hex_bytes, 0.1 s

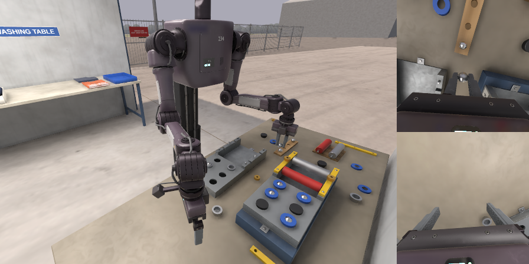R -19 498 353, 0 100 0, -28 0 96, 110. L 430 518 814, 0 100 1, 79 0 -62, 23. Base. Camera 619, 0 48 88, 100 0 0

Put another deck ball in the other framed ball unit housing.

8008008008008008000006A87C68018057F8926E0C800800800
